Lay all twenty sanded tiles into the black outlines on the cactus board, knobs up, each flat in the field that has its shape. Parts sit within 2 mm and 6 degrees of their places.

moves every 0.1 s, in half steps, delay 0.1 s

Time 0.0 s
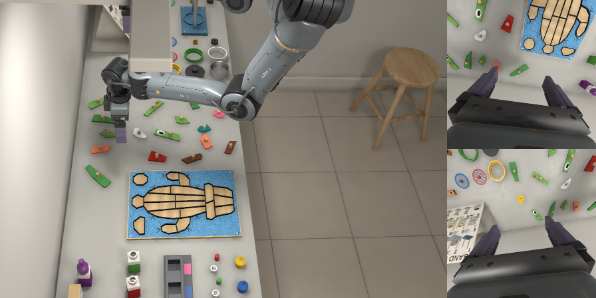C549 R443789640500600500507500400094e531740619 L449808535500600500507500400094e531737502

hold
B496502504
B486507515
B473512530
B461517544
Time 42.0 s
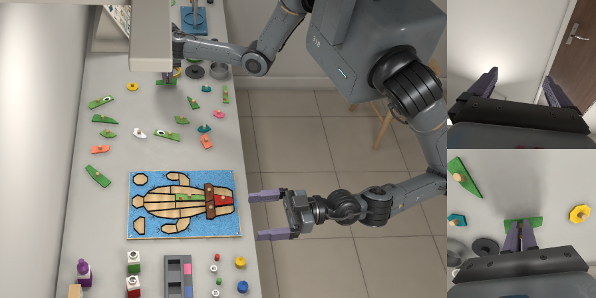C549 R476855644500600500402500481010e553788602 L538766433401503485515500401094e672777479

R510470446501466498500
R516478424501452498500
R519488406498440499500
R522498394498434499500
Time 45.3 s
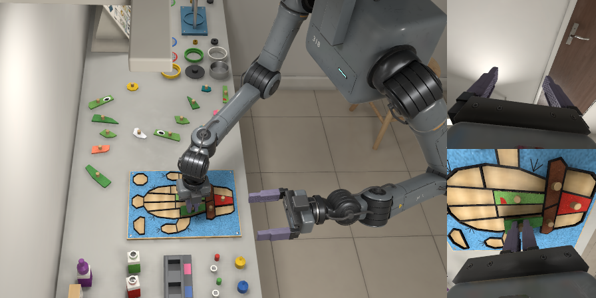C549 R504858500500600500597500524010e553785573 L538766433401503485515500401094e672777479

R500508500
R500508500
R502508501
R502510501
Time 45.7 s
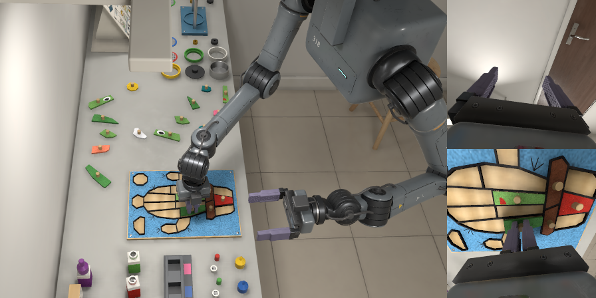C549 R504859500500600500597500524010e553785573 L538766433401503485515500401094e672777479

R500510500
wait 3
R500500500500500500510
hold
hold
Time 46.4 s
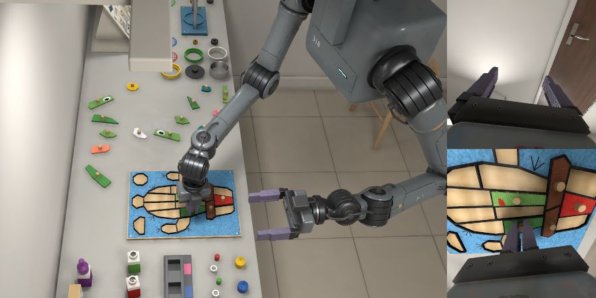C549 R504861500500600500597500524010e552785573 L538766433401503485515500401094e672777479

hold
hold
hold
R500488500
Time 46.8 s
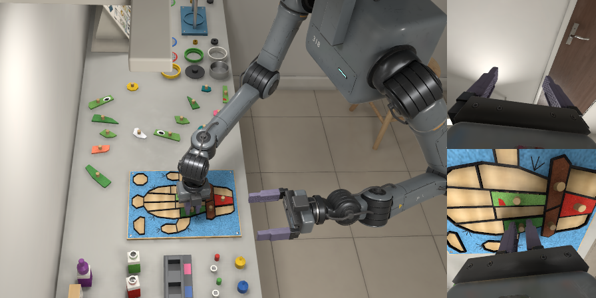C549 R504861500500600500597500524020e552785573 L538766433401503485515500401094e672777479

R500464500
R498454506
R490464518500502500500
R477478538500506500500
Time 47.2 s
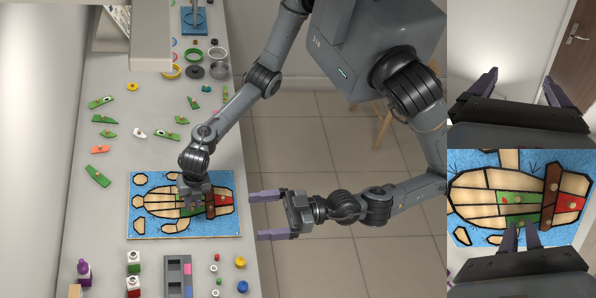C549 R503853502500600500597500524020e555786574 L538766433401503485515500401094e672777479

R466486559500510500500
R455490579500512500500
R449496593500514500500
R443500602502516501500
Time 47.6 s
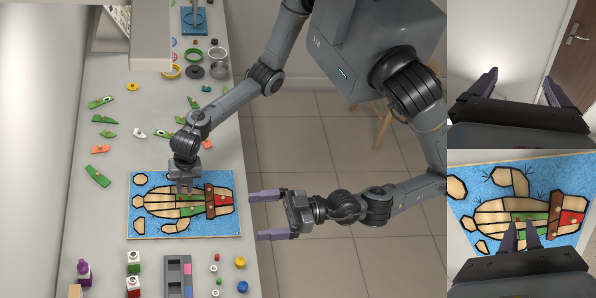C549 R494851518500600499599500515020e557788581 L538766433401503485515500401094e672777479

R443500602502518501500
R441500601500518500500
R444502600500516500500
R443500602500516500500
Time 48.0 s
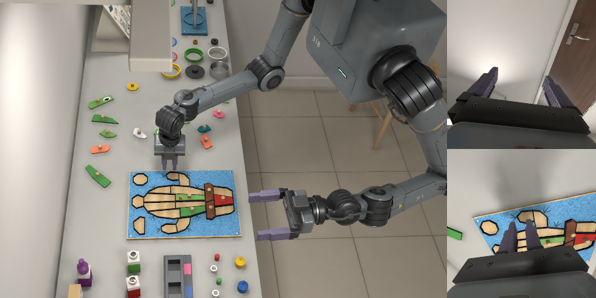C549 R481851541500600500600500502020e557789587 L538766433401503485515500401094e672777479

R441500601502516501500
R441500601502516501500
R441500601500518500500
R443500602500518500500
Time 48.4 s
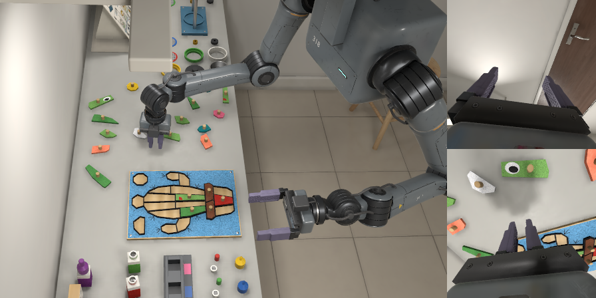C549 R470851560500600500600500491020e554788590 L538766433401503485515500401094e672777479

R442498599502516501500
R444498598502516501500
R448498591500514500500
R457500575500512500500
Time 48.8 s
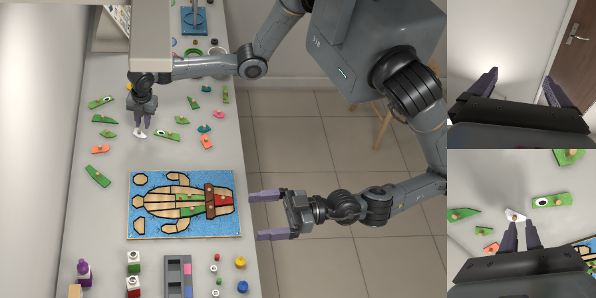C549 R456851584500600500597500477020e543785596 L538766433401503485515500401094e672777479

R471500553500508500500
R485500530502506501500
R493500510
R499500502500500500500
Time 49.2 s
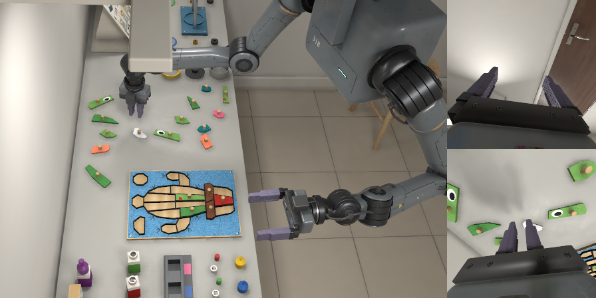C549 R452851592500600500596500472020e539783599 L538766433401503485515500401094e672777479

R500500500
hold
B502499504
B506497516
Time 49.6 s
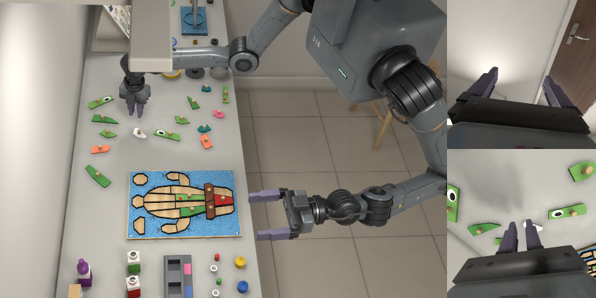C549 R452851592500600500596500473020e539783599 L538766433401503484516500401094e672777479

B511494533
B515492548
B519490559
B522490565
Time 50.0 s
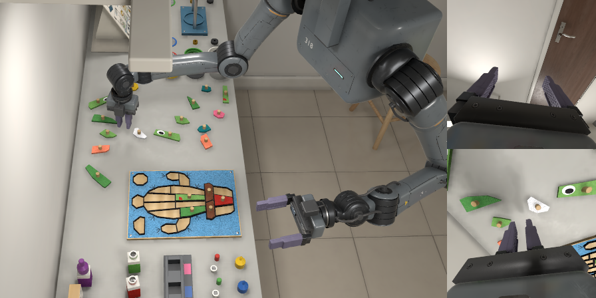C549 R440851571500600500599500486020e525783589 L547766425404503471529500404094e673777488

B522490566
B520490561
B516491550
B512494536
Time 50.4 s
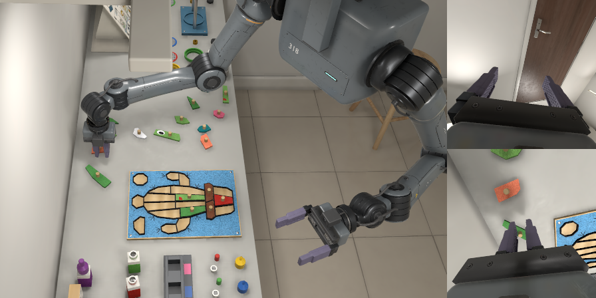C549 R427851539500600500600500505020e508783573 L560765415411503454546500411094e673777501

B506497520
hold
hold
hold
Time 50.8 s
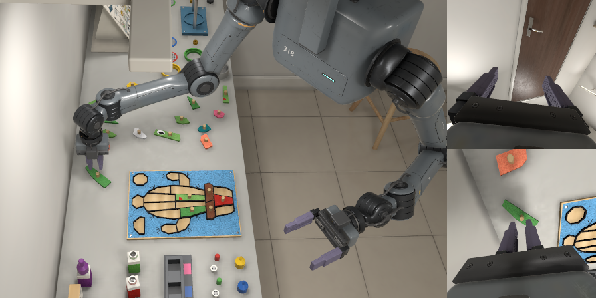C549 R426851533500600500600500508020e506783570 L563766414413503451549500413094e672777503

hold
hold
hold
hold
R500520496
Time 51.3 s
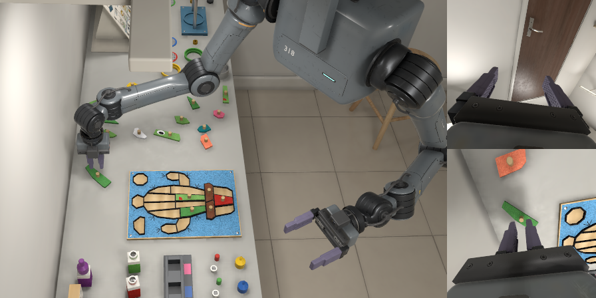C549 R426851533500600500600500508020e506783570 L563766414413503451549500413094e672777503

R500540491
R500546496
R500540500
R502532501
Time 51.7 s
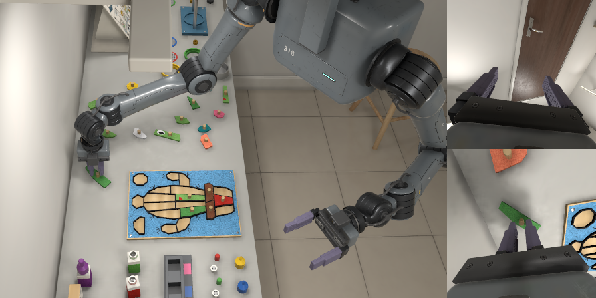C549 R426860532500600500600499508020e503782571 L563766414413503451549500413094e672777503

R500524500
R500514500
hold
hold
